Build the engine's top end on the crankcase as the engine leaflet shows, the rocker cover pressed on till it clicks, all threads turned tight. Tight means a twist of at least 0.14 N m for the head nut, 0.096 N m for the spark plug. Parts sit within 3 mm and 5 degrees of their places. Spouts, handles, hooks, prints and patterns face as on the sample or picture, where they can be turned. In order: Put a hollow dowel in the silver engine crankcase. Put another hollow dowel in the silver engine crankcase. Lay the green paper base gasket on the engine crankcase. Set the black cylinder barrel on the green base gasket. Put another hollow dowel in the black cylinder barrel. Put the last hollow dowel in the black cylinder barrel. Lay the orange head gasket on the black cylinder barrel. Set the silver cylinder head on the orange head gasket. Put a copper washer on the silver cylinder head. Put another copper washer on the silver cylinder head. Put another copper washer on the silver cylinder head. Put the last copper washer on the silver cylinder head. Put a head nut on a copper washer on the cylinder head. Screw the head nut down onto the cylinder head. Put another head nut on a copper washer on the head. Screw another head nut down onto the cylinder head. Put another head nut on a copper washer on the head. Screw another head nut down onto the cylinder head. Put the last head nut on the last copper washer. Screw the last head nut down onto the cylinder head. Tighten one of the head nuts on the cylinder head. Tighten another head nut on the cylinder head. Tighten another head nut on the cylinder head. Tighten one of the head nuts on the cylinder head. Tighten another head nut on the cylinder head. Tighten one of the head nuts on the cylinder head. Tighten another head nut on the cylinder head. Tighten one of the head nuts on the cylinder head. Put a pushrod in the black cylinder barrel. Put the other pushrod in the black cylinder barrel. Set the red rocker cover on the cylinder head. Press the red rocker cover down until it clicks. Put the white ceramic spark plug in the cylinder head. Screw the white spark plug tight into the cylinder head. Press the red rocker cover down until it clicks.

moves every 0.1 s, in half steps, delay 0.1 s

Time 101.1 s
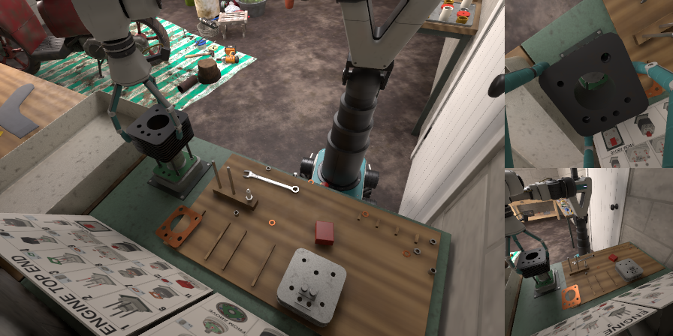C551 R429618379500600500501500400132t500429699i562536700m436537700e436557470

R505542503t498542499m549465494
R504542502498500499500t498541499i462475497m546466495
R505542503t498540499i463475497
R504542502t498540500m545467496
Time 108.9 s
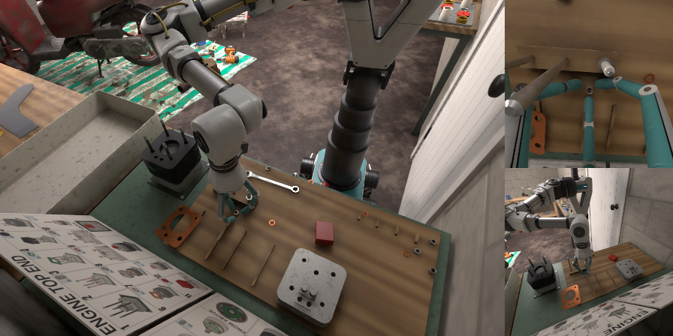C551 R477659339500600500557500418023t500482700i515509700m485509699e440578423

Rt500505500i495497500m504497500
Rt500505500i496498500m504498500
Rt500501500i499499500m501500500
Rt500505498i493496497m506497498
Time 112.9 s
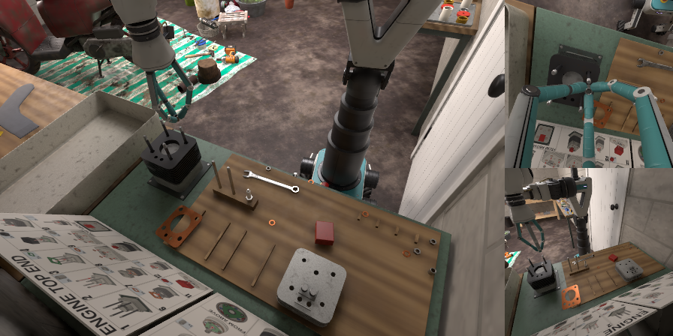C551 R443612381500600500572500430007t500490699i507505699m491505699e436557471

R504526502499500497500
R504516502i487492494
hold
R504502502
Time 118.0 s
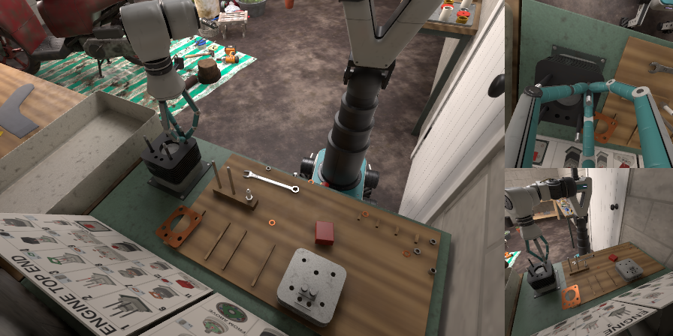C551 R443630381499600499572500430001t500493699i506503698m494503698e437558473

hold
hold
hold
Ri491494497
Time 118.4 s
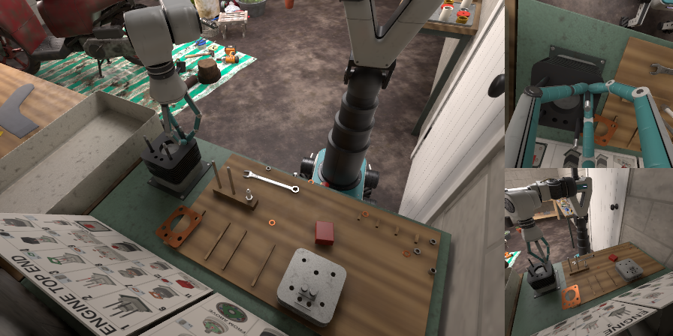C551 R443632382499600499572500431000t500493699i503502696m492503697e437558473

hold
R498530499t500514495i486492494m518489493
R498522499t500526489i472484485m532481484
R499516497t500537481i458476472m546473471
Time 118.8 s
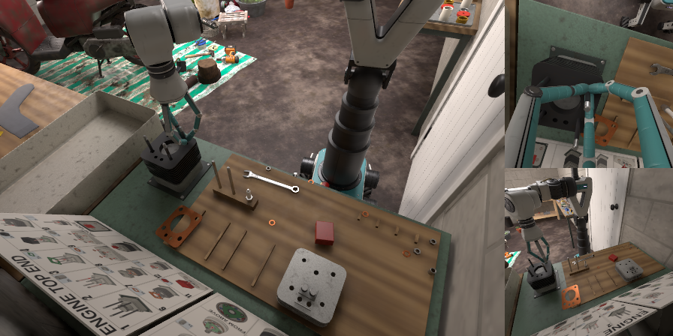C551 R443632382499600499572500430000t500495698i504502697m492505698e437558474

R497508496t500537480i457476471
R497500496t500529486i467482480m536477480
Rt500506498i491499498m494497501
Rt500492502i507509504m476507507
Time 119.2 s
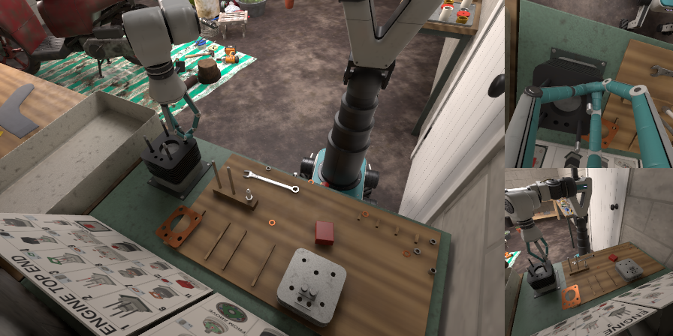C551 R443632382500600500572500430005t500496697i504495694m515505692e437558474

Rt500487502i510512504m472510507
R505496496i508511503m479506505
Rt500493501i506507502m486498502
R504494502t500498501i502503501m495495501
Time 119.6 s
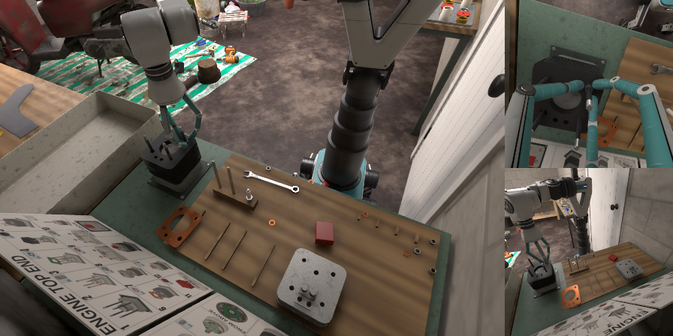C551 R443632381500600500572500430020t500484699i514506699m488514699e437559473

R504488502
R504480502
R504474502
R504474502
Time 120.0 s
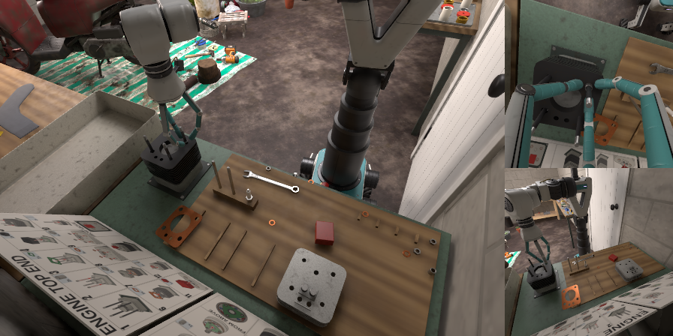C551 R443630381500600500572500430022t500483700i515508699m485509700e437558473

R502480501
R502488501
hold
hold
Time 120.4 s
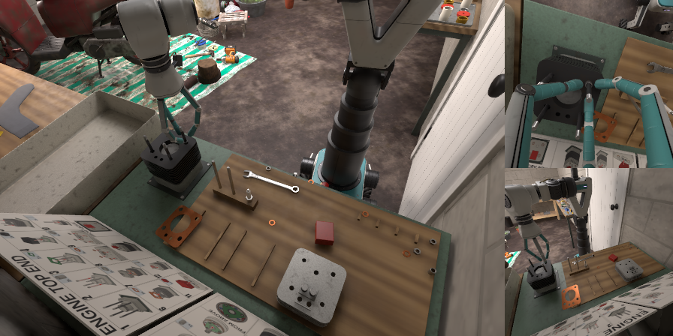C551 R443628381500600500572500430022t500483700i515508699m485509700e437558473

hold
R504480502
R504458500
R508424497
R518404491t500499500i501501500
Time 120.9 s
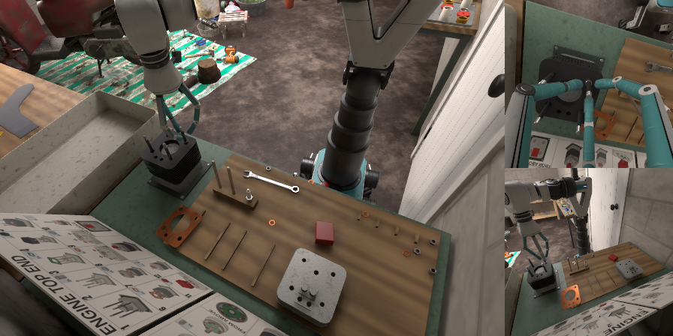C551 R443624381500600500572500430022t500483700i515508699m485509700e437558473

R550422474500496500500
R584458456501494498500
R610496440501492498500e486506418
R620516434501492498500e490506407
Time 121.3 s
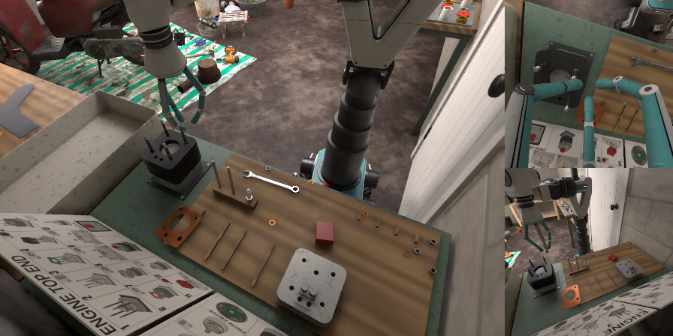C551 R451613377500600500573500432024t500482700i516509699m485509700e435558467

R626526432501492498500e494506400
R626528432499492497500
R626530432499492497500
R626530432499492497500
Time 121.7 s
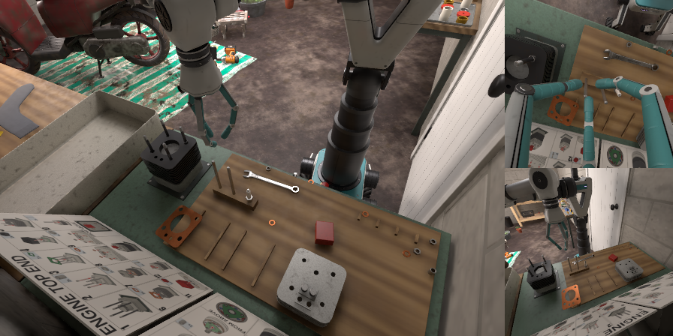C551 R471617365501600500576499435024t500482700i516509699m485509700e434559450

R626530432499492497500
R626530432499492497500
R625530434499492497500
R625530434499492497500e539522383
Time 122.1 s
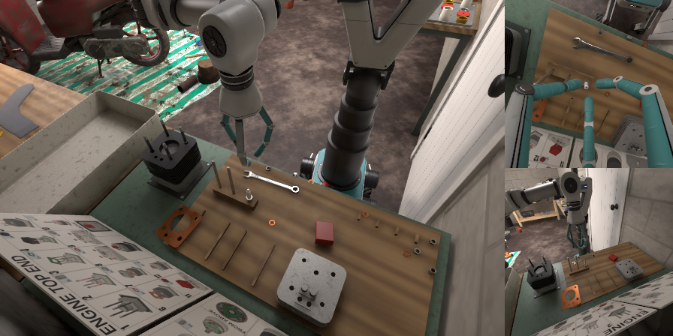C551 R491623354502600500579499439024t500482700i516509699m485509700e436563430

R625530434499492497500e544518385
R626530432498492499500e554520384
R626530432498492499500
R626530432498492499500
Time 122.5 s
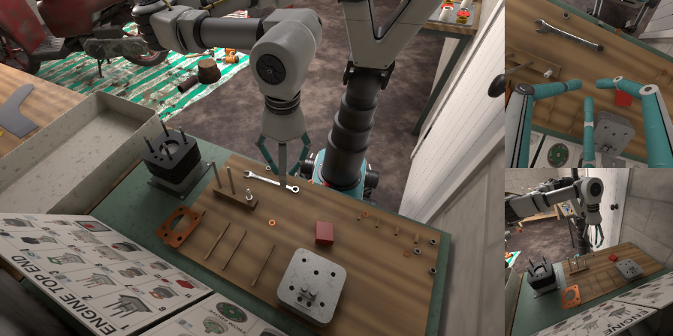C551 R510628343503600501582498442024t500482700i516509699m485509700e444566409

R626530432499492497500
R626528432497490496500
R626528432497492496500
R625530434497492496500
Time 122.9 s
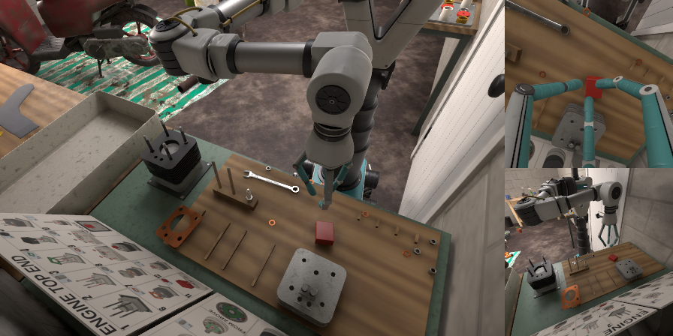C551 R530633331504600501584497446024t500482700i516509699m485509700e456571390

R625530434498492499500e594516416
R623530433498492499500
R624530432498492499500
R624530432497492496500
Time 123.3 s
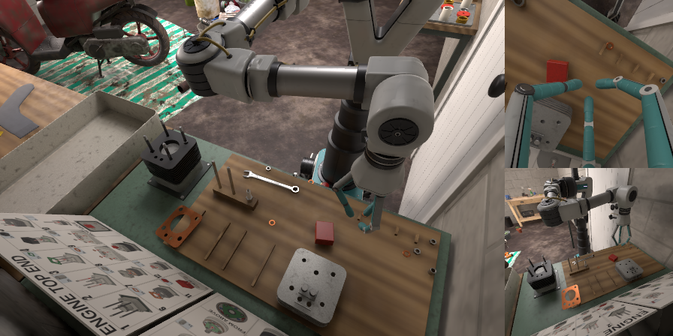C551 R550638320505600501587496450024t500482700i516509699m485509700e472574375

R626530432497492496500
R625530434496492498500
R622528435496492498500
R617526437498492499500e619504458
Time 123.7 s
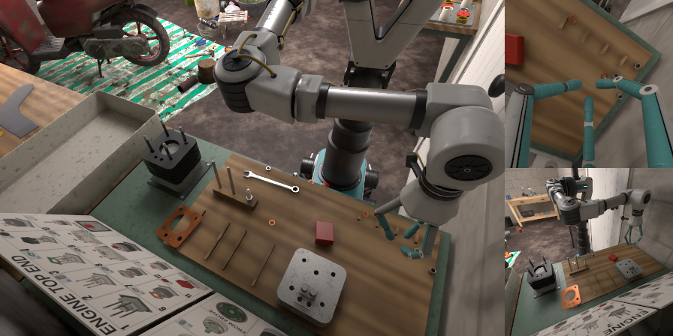C551 R570644308506600501589495454024t500482700i516509699m485509700e490576364

R598522447498494499500e603500468
R572516461498494499500
R543508478
R521502491
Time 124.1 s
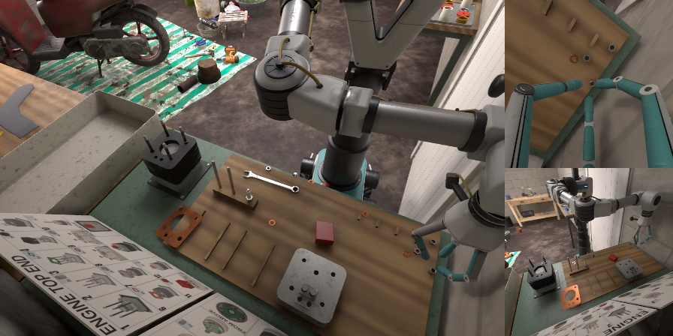C551 R585648300506600501590495458024t500482700i516509699m485509700e508577358

hold
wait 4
R502500501
hold
hold
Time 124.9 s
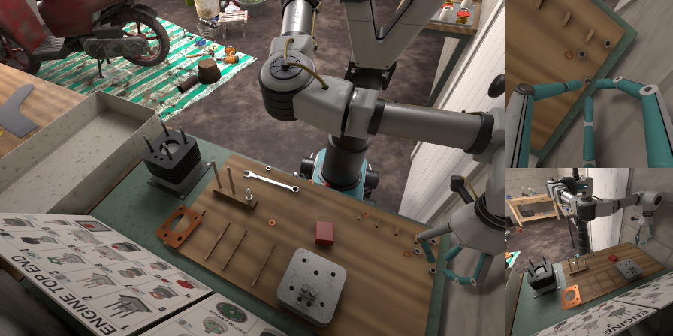C551 R586648299507600500591494458024t500482700i516509699m485509700e510577358

R504514502
R504530502
R504548502
R502554501
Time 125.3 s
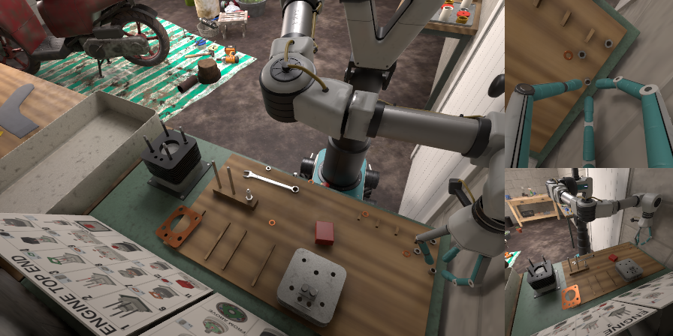C551 R586651299507600500591494458024t500482700i516509699m485509700e511578358

R502548501
R502536501
hold
hold
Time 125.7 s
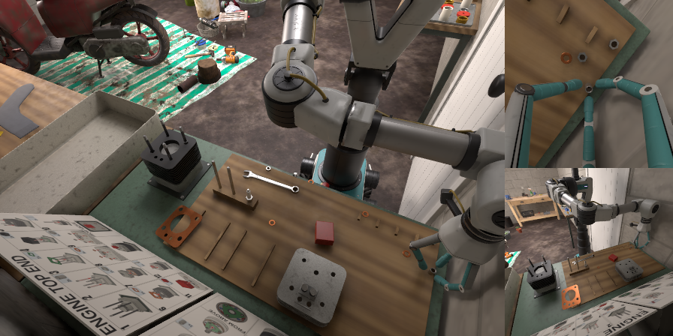C551 R586658299507600500591494458024t500482700i516509699m485509700e512582359

R502502501
Rt500503500i498498500m502499500
Rt500506500i496497500m504497500
Rm504497500
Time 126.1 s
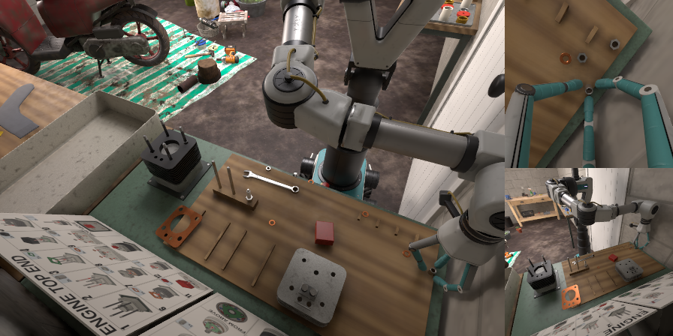C551 R587659299507600500591494458021t500484700i515508699m486508700e512583359

Rt500506500i496498500m504498500
Ri496498500m504498500
Rt500503499i497498499m504498499
Rt500506498i492495497m509495497
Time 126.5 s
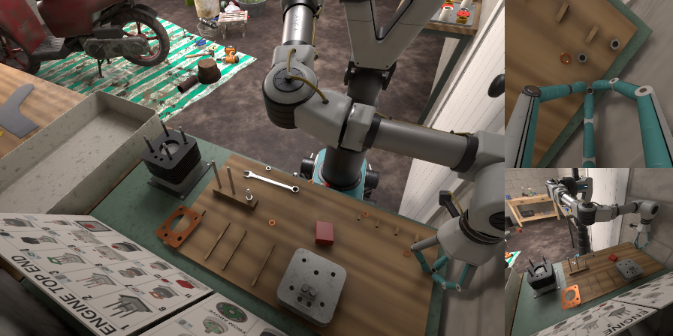C551 R586659299507600500591494458010t500490700i511506700m490506700e512583359

Rt500507497i491495496m509495496
hold
hold
R504490502
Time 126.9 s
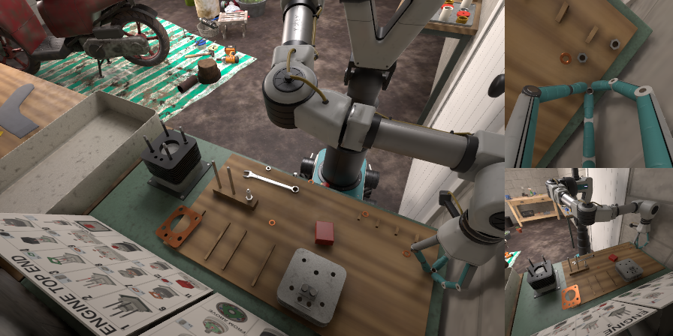C551 R586659299507600500591494458008t500491699i510505699m491505699e512583359

R502478501
R501454503m508495497
R493434505
R462428521500496500500e451464504
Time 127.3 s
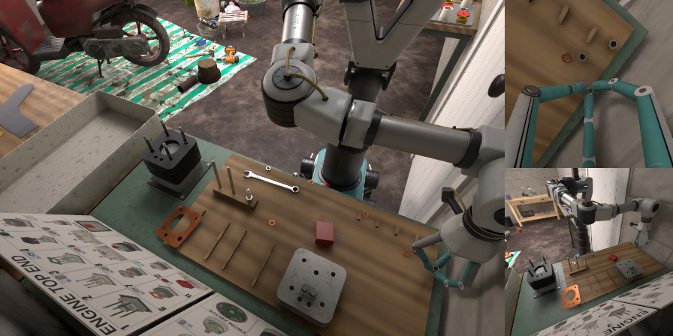C551 R586655299507600500591494458008t500491699i510505699m491505699e511582359

R427434536499490502500e415466516
R395444549499488502500e388472529
R380454557499486502500
R376460559499484502500
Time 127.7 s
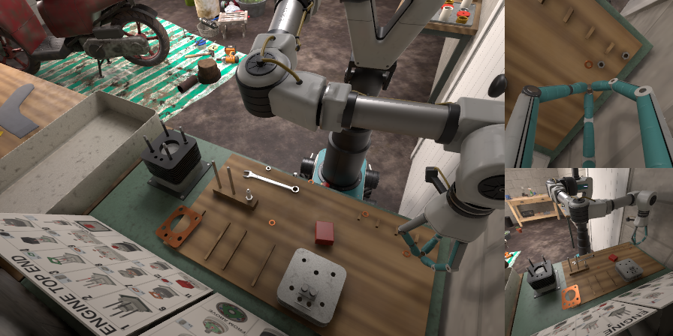C551 R575645304506600500593494462008t500491699i510505699m491505699e500577361

R375462559501484503500
R374464560501484503500
R375462559501484503500
R375464559501484503500e394476573
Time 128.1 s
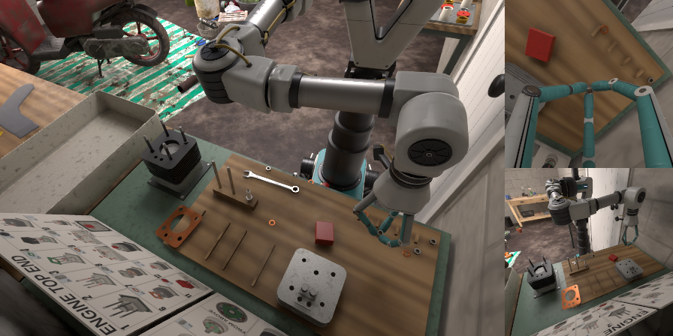C551 R554639314506600499595494471008t500491699i510505699m491505699e480574370

R376464559501484503500
R376462559501484503500
R376462559501484503500
R375462559501484503500
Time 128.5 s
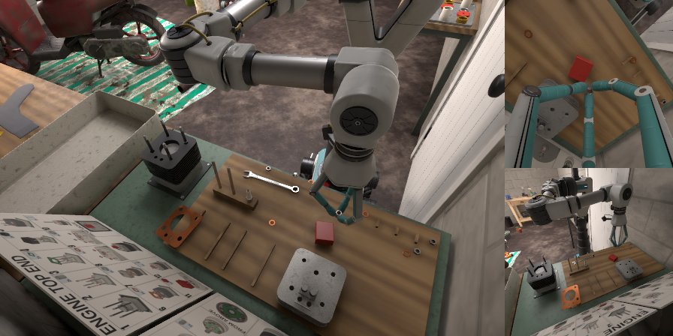C551 R533633323505600499598495480008t500491699i510505699m491505699e463571382

R374464560501484503500
R375464559501484503500
R376464559501484503500e433474607
R376462559501484503500e438472610
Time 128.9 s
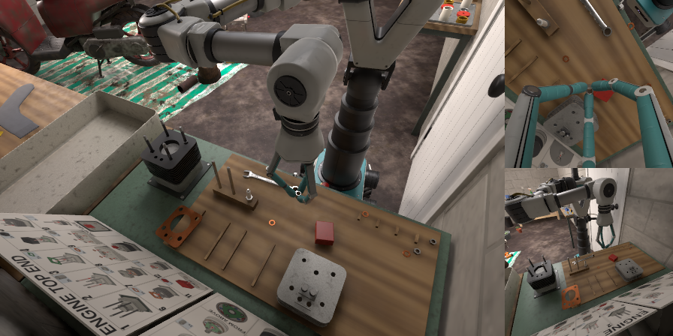C551 R512628333504600500599496489008t500491699i510505699m491505699e450568398

R376462559501484503500
R375462559501484503500
R375462559501484503500
R375462559501486503500
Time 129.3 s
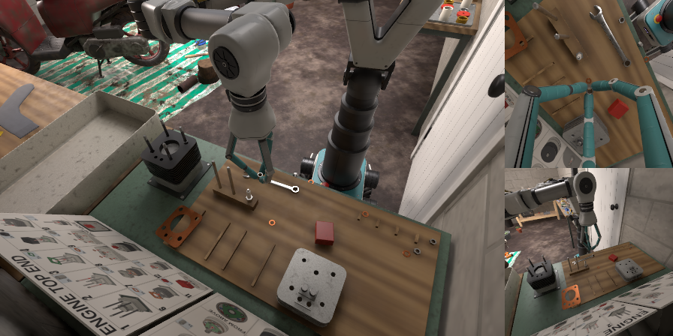C551 R491622342503600500600497498008t500491699i510505699m491505699e440563416

R376462559501486503500
R375462559501484503500
R375462559499484502500
R375462559499484502500e488482600
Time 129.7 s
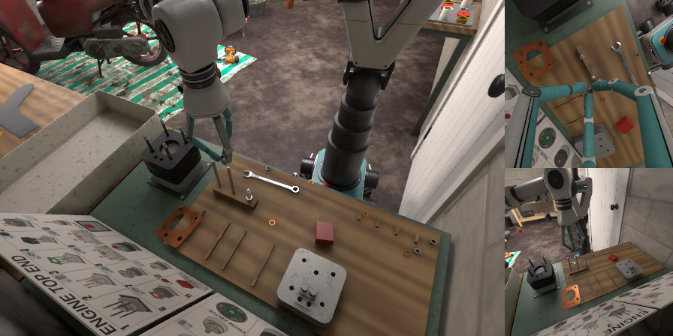C551 R470617352503600500600497506008t500491699i510505699m491505699e435561433

R375462561501484503500
R376462559501484503500
R376464559501484503500
R375464559500484504500
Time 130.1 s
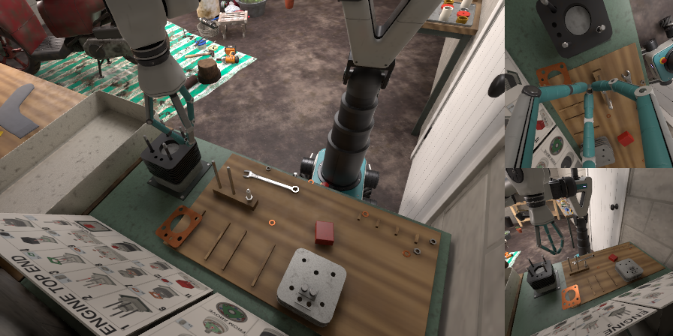C551 R450611361502600500599498515008t500491699i510505699m491505699e434558448

R375464559500484504500
R377470558500486504500
R386482553501486503500
R418506541
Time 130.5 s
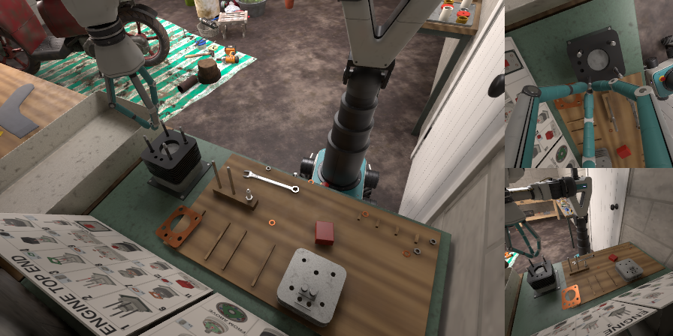C551 R429606371501600500597499524008t500491699i510505699m491505699e434557459

R453524525499494502500
R483526511
hold
Rt500505499i492494497m509495497
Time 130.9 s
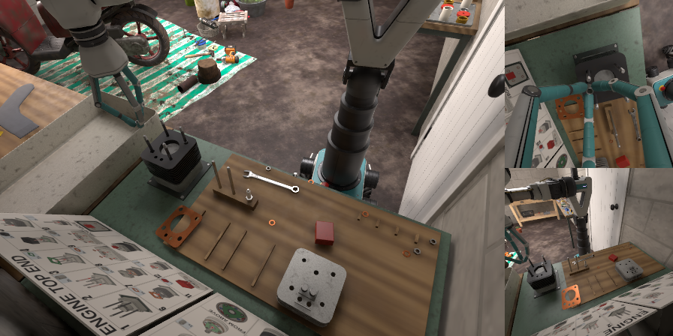C551 R420609375500600500596500527008t500491699i510505699m491505699e435557463

hold
hold
hold
hold
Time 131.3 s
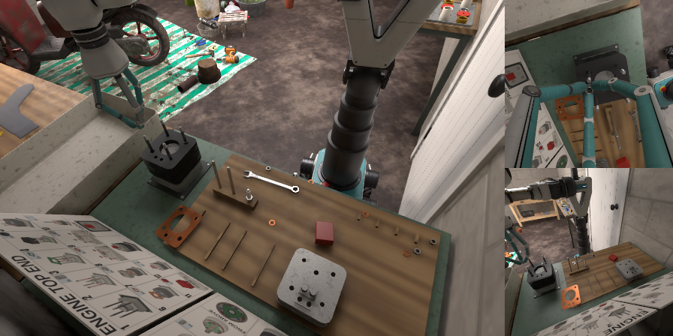C551 R420610375500600500596500527008t500490700i510504699m492505699e435557464

hold
R504496500
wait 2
R504508500502500501500t500510496i487494495m511492494e499514497
R502520501503500499500t500511496m512492494
R502532501i486493495m513492494
R500532500503500499500
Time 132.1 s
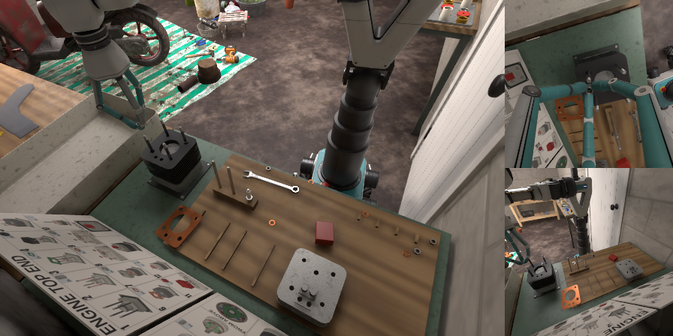C551 R421611375500600500596500527007t500491699i510505699m491504699e435558463

R502526501
R503516499t500509497i486492494
Rm514494495
R504502500
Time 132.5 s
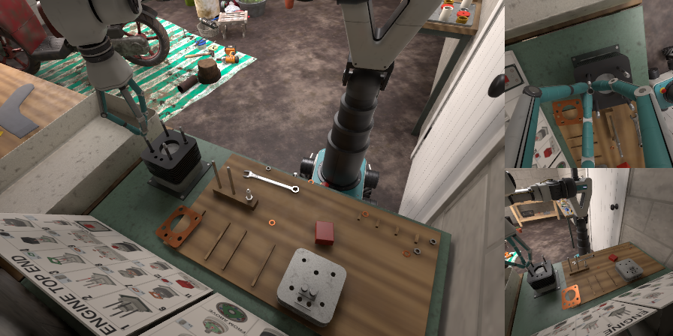C551 R420616375501600502596499527006t500492699i510505699m491502698e435559463

R505500503i486491494m515496495
R504500505
R503500504
R501500503
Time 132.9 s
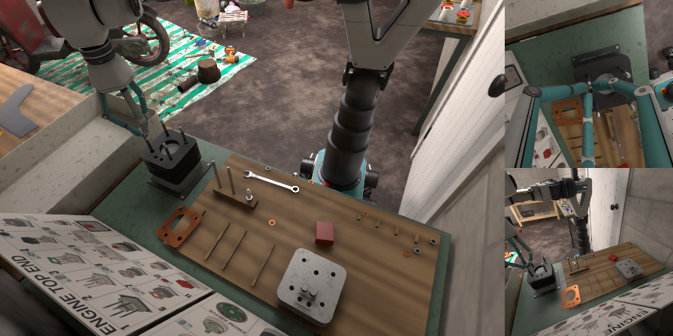C551 R421617375500600502596499527006t500492699i510505699m491503699e435560463

R502502501
R502504501m514496495
R502514501
R504526502
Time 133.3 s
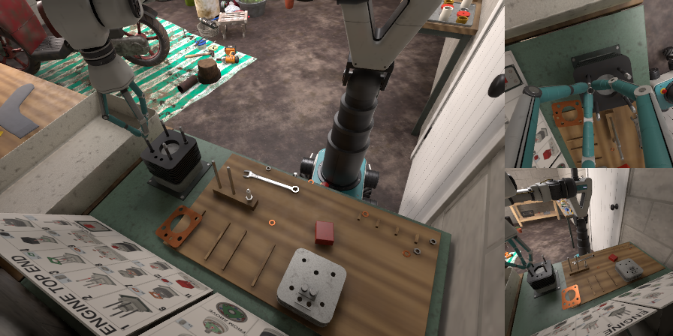C551 R420617375500600502596499527006t500492699i511504699m492503699e435560463

R504540502
R505548503497500501500i484494494m514497495
R505548503
R504544505t500506498i488495496m511497497
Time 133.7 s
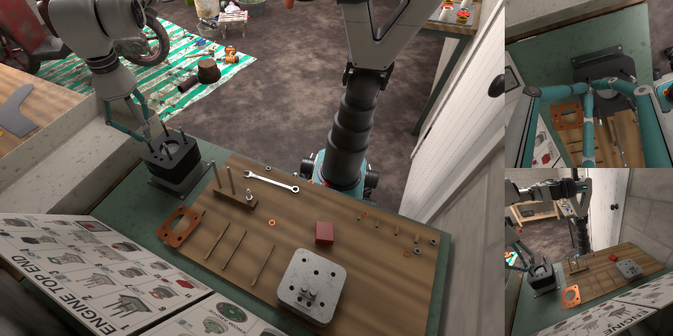C551 R420623374500600501596499527006t500492699i511504699m492504699e435560464

R504530505t500502499i496498499m504499499
R505518503t500499500i501500500m499500500
Rt500499500m499501500
Rt500499500i502501500m499502500
